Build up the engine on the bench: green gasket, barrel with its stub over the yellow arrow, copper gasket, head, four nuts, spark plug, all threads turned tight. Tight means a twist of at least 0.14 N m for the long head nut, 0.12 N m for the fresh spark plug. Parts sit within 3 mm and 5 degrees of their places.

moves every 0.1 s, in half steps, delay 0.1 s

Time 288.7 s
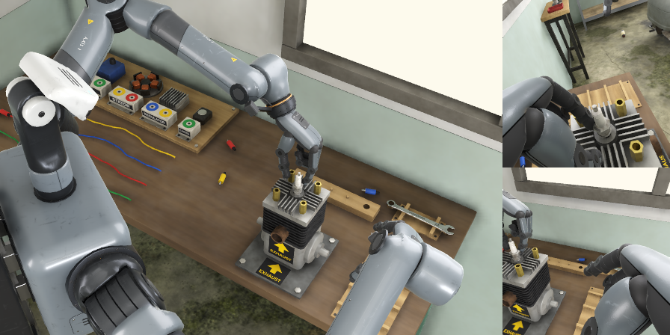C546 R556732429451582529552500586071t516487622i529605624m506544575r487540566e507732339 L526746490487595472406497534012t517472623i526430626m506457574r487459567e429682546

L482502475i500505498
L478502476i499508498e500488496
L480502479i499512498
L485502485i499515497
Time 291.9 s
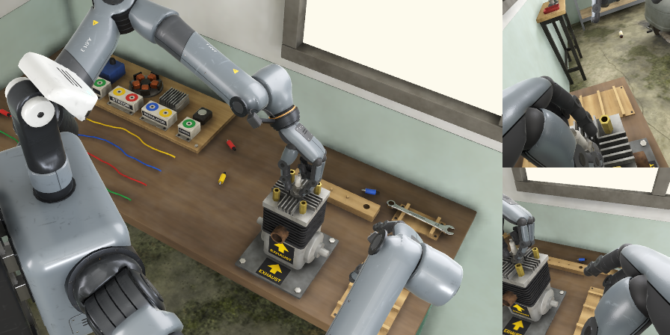C546 R555732429451582530552500586071t516487622i529605624m506544575r487540566e507732339 L528747481486595472406496535011t516476624i525441623m506456575r487459567e434680544

L517500511t500495500i501493502e508502497
L513500517t499491499e504502500
L516500519t498489499i500496501e502502500
L515502517t498487498
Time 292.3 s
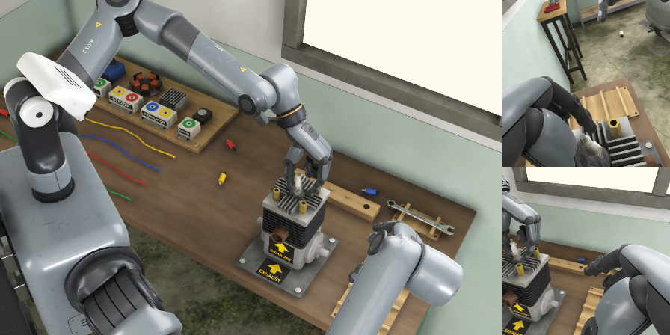C546 R555732429451582530552500586071t516487622i529605624m506544575r487540566e507732339 L530747483486595472406496535020t518482625i525435625m506456575r487459567e436681543

L497500510t499485498i500499500
L476500504t500486498
L478498500t502489498
L490498499
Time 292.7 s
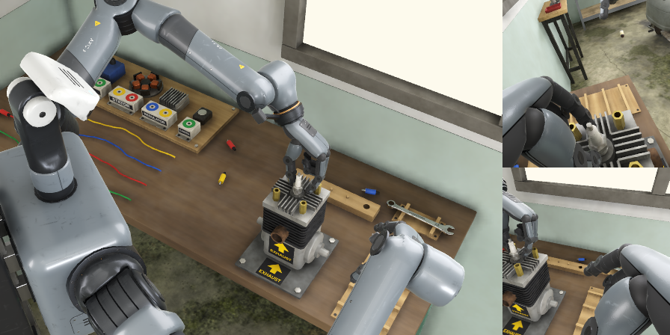C546 R556732429451582530552500586071t516487622i529605624m506544575r487540566e507732339 L529747485486595472406497535008t515470623i525434625m506456575r487459567e434681544

Lt503497499
Lt503499499
Lt503500500
Lt503501500
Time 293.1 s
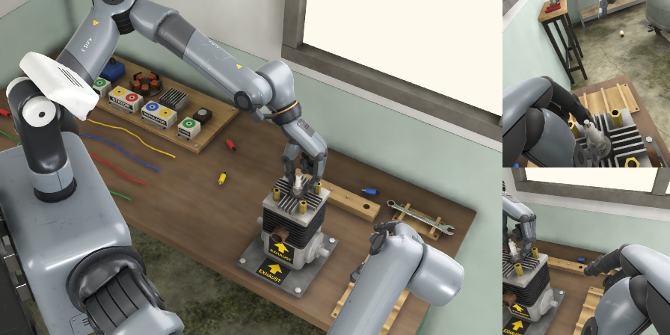C546 R556732429451582530552500586071t516487622i529605624m506544575r487540566e507732339 L528747485486595472406497535007t516468622i525434625m506456575r487459567e433681545

L498498500t503501501
L495500514t503502501
L492500527t502502501
L487502517t499503500
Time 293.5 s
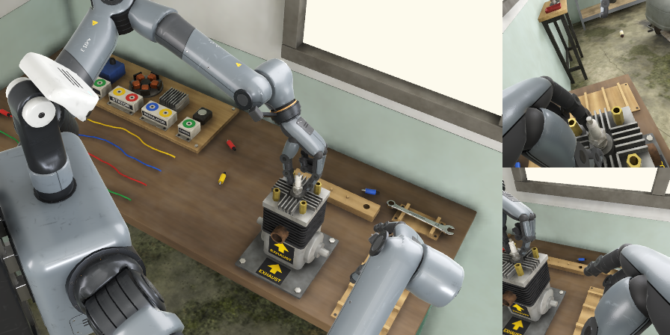C546 R555732428451582530552500586071t516487622i529605624m506544575r487540566e507732339 L528747487486595472406497535009t519470623i525433625m506456575r487459567e432681545

L484502501
L483500489i499504500
L482502481i499506499
L482502477i499509499
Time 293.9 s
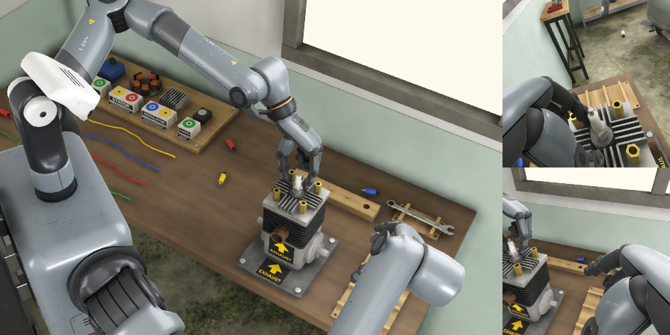C546 R556733429451582530552500586071t516487622i529605624m506544575r487540566e507732339 L526747488487595472406497534015t517473623i526427626m506456575r487459567e430681546

L480502479i499512498
L482502481i499514497
L491502485500502500500i499514497
L517500481i499512497e525494486
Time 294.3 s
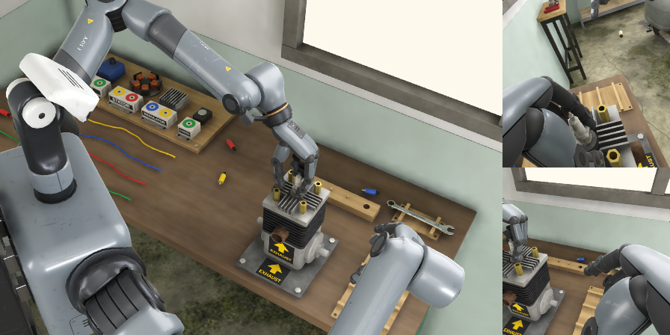C546 R555732428451582530552500586071t516487622i529605624m506544575r487540566e507732339 L523747483486595472406497535012t517473623i525433625m506456575r487459567e429680546

L540500475e542494477
L539500483
L526500498i500495501
L515498511i501493502
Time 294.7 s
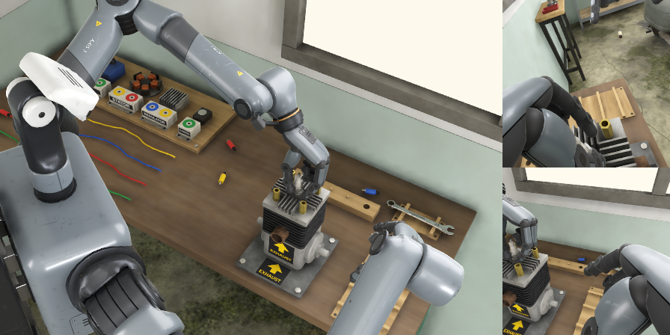C546 R556732429451582530552500586071t516487622i529605624m506544575r487540566e507732340 L529747480486595472406496535012t518477624i525442623m506456575r487459567e436680543

L514500519t498494500i501493502
L518500523t496492499
L520500521t496490498
L517500517t496486498
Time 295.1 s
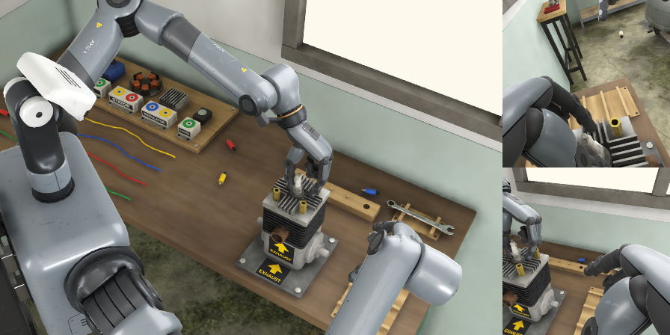C546 R555732429451582530552500586071t516487622i529605624m506544575r487540566e507732339 L531747483486595472406497535022t518483625i525434625m506456575r487459567e437682543

L509500515t498485498
L484500521t501487498
L460498525
L459498513t502501500
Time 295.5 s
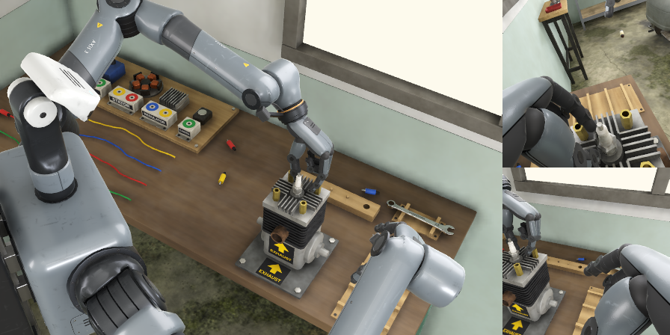C546 R556733428451582530552500586071t516487622i529605624m506544575r487540566e507732339 L530747488486595472406497535006t515468623i525434625m506456575r487459567e435683545

L474500498t502506501
L485502487
L486502479t500504501i499508499e500488494
L482502477i499510498
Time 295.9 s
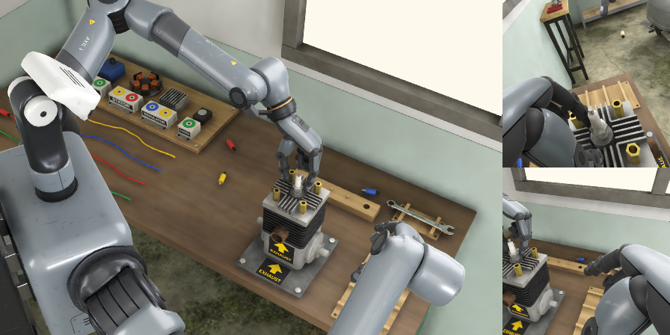C546 R556733429451582530552500586071t516487622i529605624m506544575r487540566e507732339 L526747488487595471406498534014t517472623i526427626m506456575r487459567e429682547

L478502480t500501500i499512498
L483502485i499513497
L493502487i499514497
L519502481i499512497
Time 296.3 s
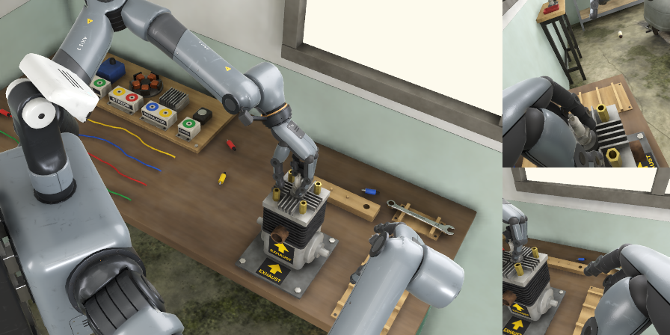C546 R555732428451582530552500586071t516487622i529605624m506544575r487540566e507732339 L523747483487595472406497535013t517473623i525432625m506456575r487459567e429680546

R500500502 L540500477
L539500483i500503499
L526500496i500495501
L517500511i501493502
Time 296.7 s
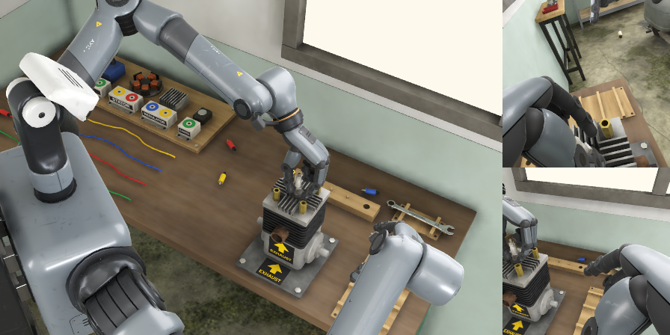C546 R555732429451582529552500586071t516487622i529605624m506544575r487540566e507732340 L529747480486595472406497535011t517476624i525442623m506456575r487459567e435681543

L514500519t499494499i501493502
L516500523t497492499
L520500521t496489498
L517500517t496486498
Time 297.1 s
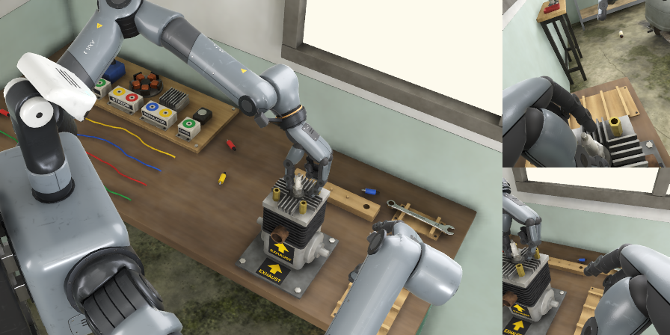C546 R555732429451582530552500586071t516487622i529605624m506544575r487540566e507732340 L531747483486595472406497535021t518482625i525434625m506456575r487459567e436682543

L509500515t498485498
L484500521t501487498e479494510
L460498525t502492498
R496498498 L461498513t502501500
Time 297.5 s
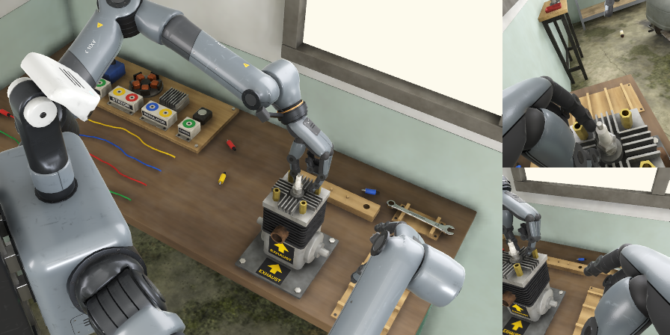C546 R556732429451582530552500586071t516487622i529605624m506544575r487540566e507732340 L530748488486595472406497535006t515467622i525434625m506456575r487459567e435683545

L474498498t501506501
L485502487i500504499
L486502479t500504501i499508499
L482502479i499510499
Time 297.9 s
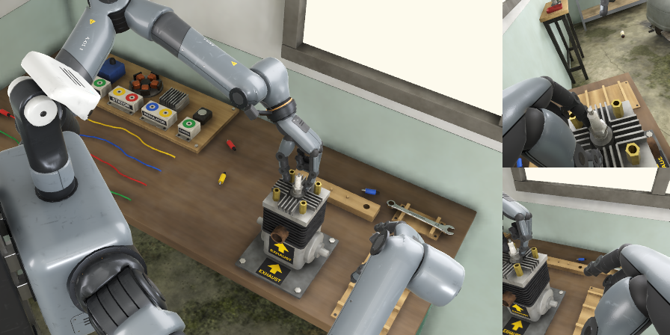C546 R556733429451582530552500586071t516487622i529605624m506544575r487540566e507732339 L526747488487595472406497535014t516472623i526427626m506456575r487459567e430682546

L479502482i499511498
L483502485i499513497
L493502487i499514497
R500500504 L519502481i499512497
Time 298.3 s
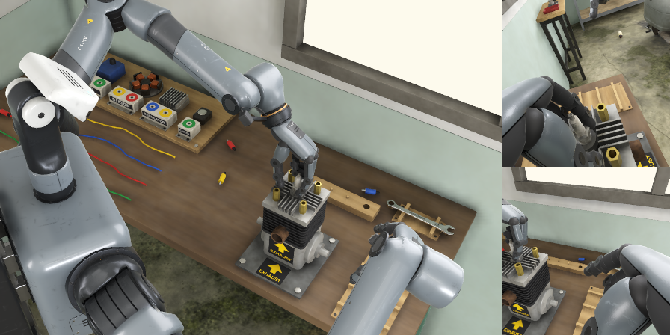C546 R555732428451582530552500586071t516487622i529605624m506544575r487540566e507732339 L523747483487595472406497535013t516473624i525432625m506456575r487459567e429681546

L540500475i499508498
R502500498 L539500483
L526500496i500495502
L517500511i501493502e508500495
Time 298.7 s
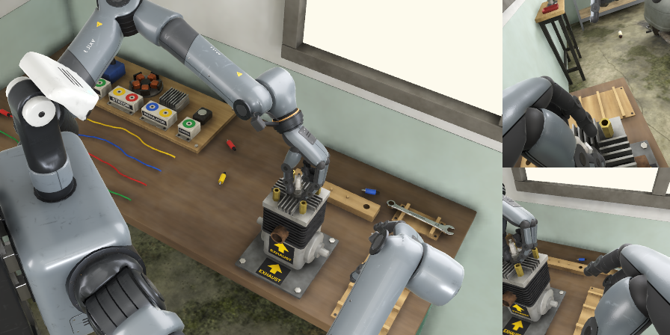C546 R556732429451582530552500586071t516487622i529605624m506544575r487540566e507732340 L529748480486595472406496535013t517478624i525442623m506456575r487459567e436681543

L514500519t499493499
R502502504 L518500521t498491499i500497501
L518500519t498489498
L497500512t498486497i500499500
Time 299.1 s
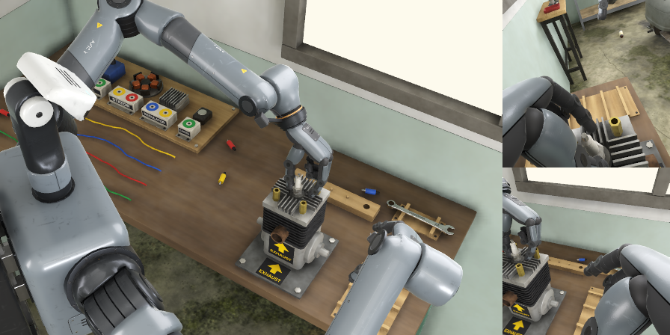C546 R555732429451582530552500586071t516487622i529605624m506544575r487540566e507732339 L531748483486595472406497535021t518483625i525434625m506456575r487459567e437682543

L478500506t498484497
L482498499t500487498
L492498499t501491498
hold
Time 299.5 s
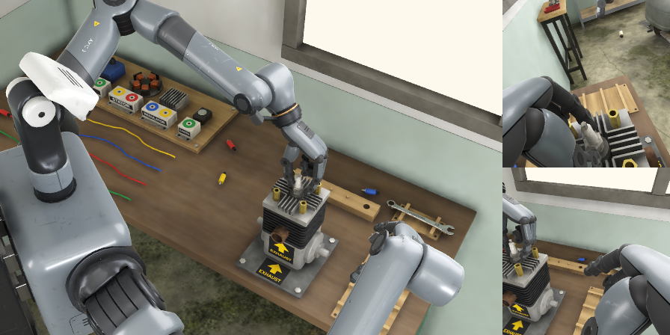C546 R555732429451582530552500586071t516487622i529605624m506544575r487540566e507732340 L528748485486595472406497535009t514470623i525434625m506456575r487459567e434682545

Lt503496499
Lt503498500
Lt503499500
Lt503499500
L499498510t503500500
L496498528t503500500
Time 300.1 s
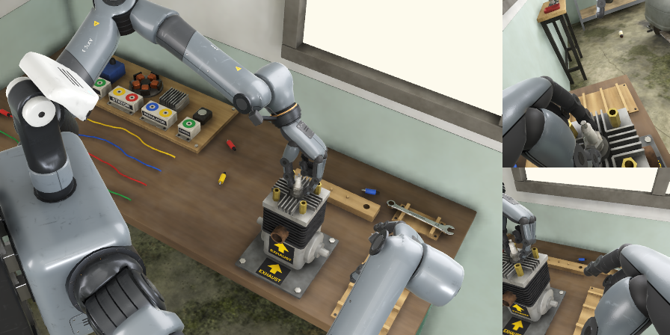C546 R555732429451582530552500586071t516487622i529605624m506544575r487540566e507732339 L528748485486595472406497535009t516470623i525434625m506456575r487459567e433682545

L490498527t501502501
L485500509t499503501i500501500
L483502491t499503501
L485502483t499502500i500505499
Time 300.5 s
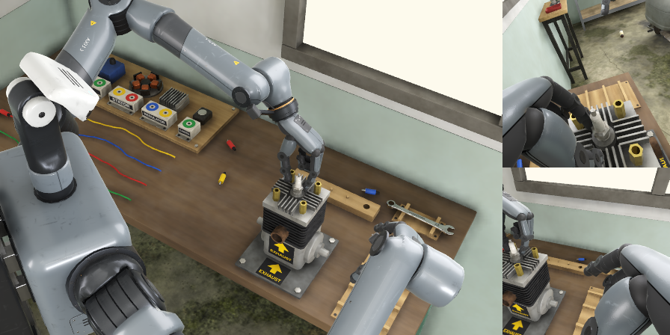C546 R556732429451582530552500586071t516487622i529605624m506544575r487540566e507732339 L526747489487595472406497535012t518472623i526430626m506456575r487459567e430683547

L484502479i499507499
L480502479i499510499
L480502479i499512498e498486494
L485502485i499514497e500486494
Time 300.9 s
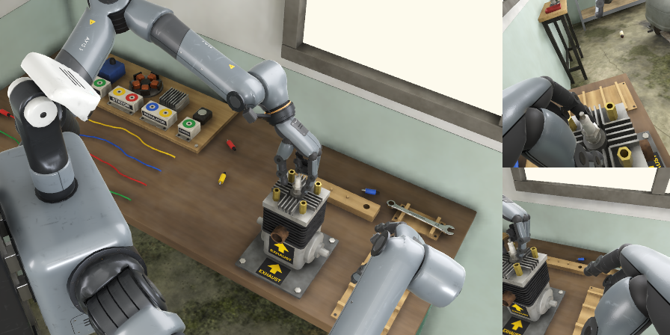C546 R556733429451582530552500586071t516487622i529605624m506544575r487540566e507732339 L525747485487595472406497535016t517473624i526426626m506456575r487459567e429682546

L507502481i499512497
L534500475i499509498
L540500479i500504499
L531502490i500497501
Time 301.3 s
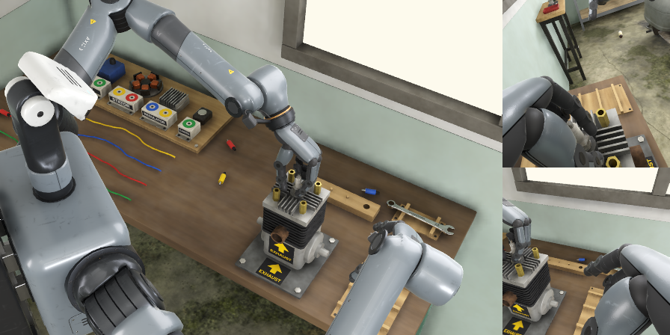C546 R555732429451582529552500586071t516487622i529605624m506544575r487540566e507732340 L526748482486595472406497535009t517473624i525440623m506456574r487459567e433680544

L518500505i501494502
L513498517t499495499i501494501
L516500523t497492499
L520500521t497490498i500498500
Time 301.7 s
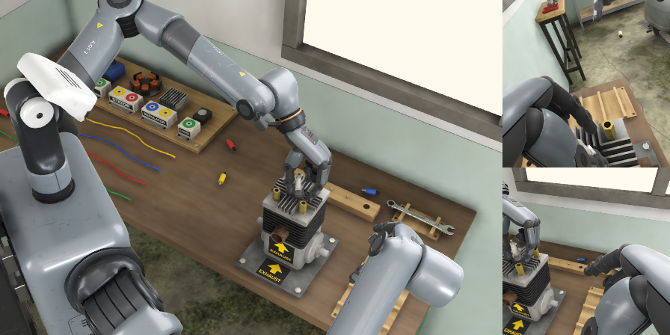C546 R555732428451582530552500586071t516487622i529605624m506544575r487540566e507732339 L530748481486595472406497535018t519481624i525436625m506456575r487459567e437682543

L519498519t496486498
L515500517t497483497
L495500518t500484497
L466500525t502489498
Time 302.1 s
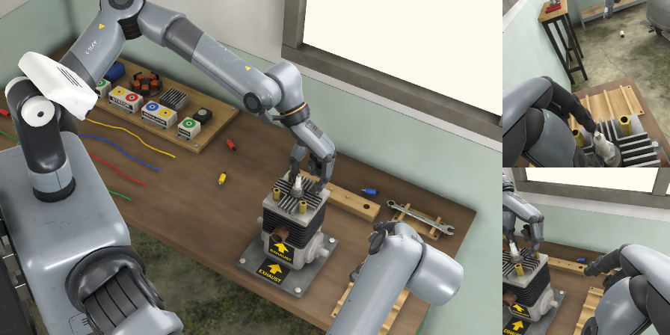C546 R555732429451582530552500586071t516487622i529605624m506544575r487540566e507732340 L533748486486595472406497535014t514475624i525434625m506456575r487459567e437684544

L457498519t502499500e459488515
L468498504t501506501e474486506
L481500489t501507502
L486502481i500505499
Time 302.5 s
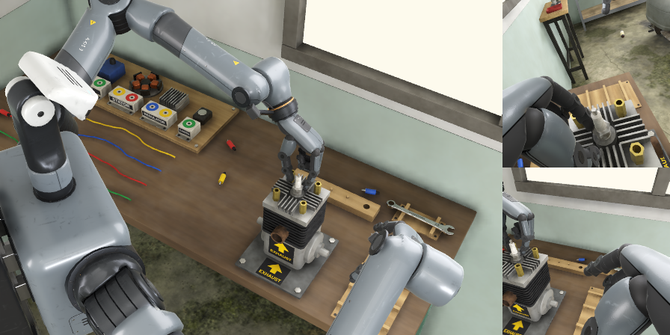C546 R555732429451582530552500586071t516487622i529605624m506544575r487540566e507732339 L526748489487595472406498535009t516468622i526430626m506456575r487459567e430682546

L484502477i499508499
L480502479t500501500i499510499
L481502483i499511498
L487502487i499512498
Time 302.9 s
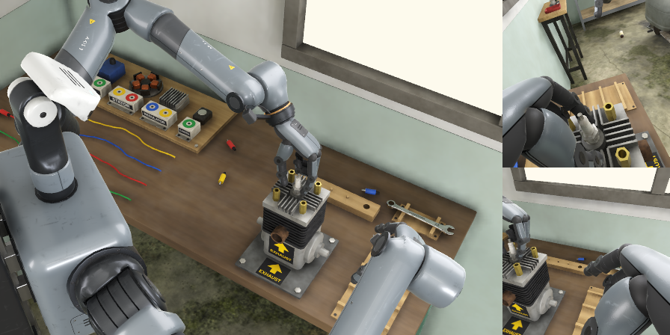C546 R556733428451582530552500586071t516487622i529605624m506544575r487540566e507732339 L524748485487595472406497535015t517473624i526427626m506456575r487459567e430681546

L509502483i499511497
L536500475i499508498
L542500477
L529500490i500497501
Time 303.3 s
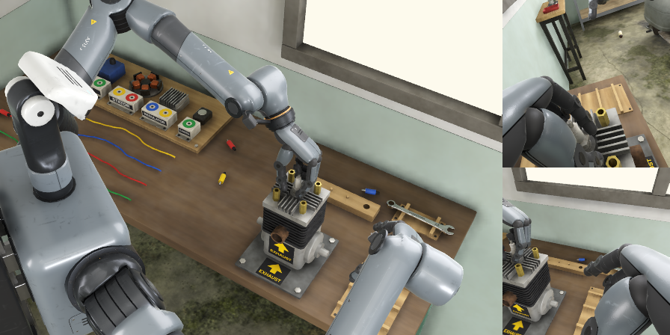C546 R555732429451582530552500586071t516487622i529605624m506544575r487540566e507732340 L525748482486595472406497535010t517473624i525438624m506456575r487459567e433681544

L519500507i501494502
L514500519t499495499
L516500523t497493499
L520498521t497490499i500499500
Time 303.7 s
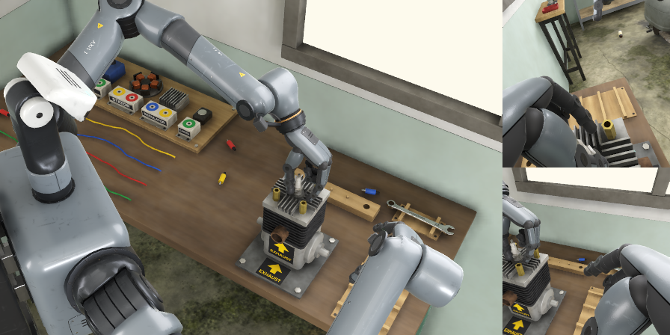C546 R555732428451582530552500586071t516487622i529605624m506544575r487540566e507732339 L530748481486595472406497535018t519480624i525435625m506456575r487459567e437682543

L519500519t496487498
L515500517t497484498
L495500518t500484497e486496505
L468498525t502488498
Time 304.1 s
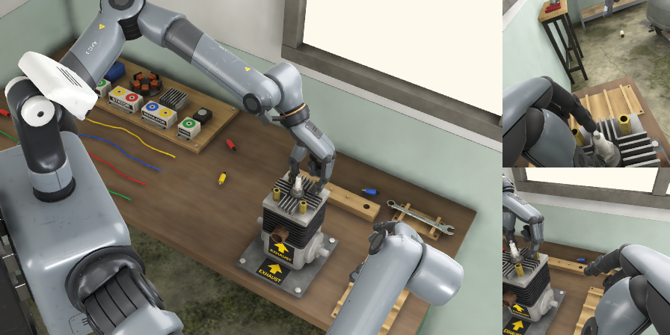C546 R555732429451582530552500586071t516487622i529605624m506544575r487540566e507732340 L533748485486595472406497535015t514476624i525434625m506456575r487459567e437684544

L457498519t502497499
L468500504t501505501
L481500491t501507501
L486502481
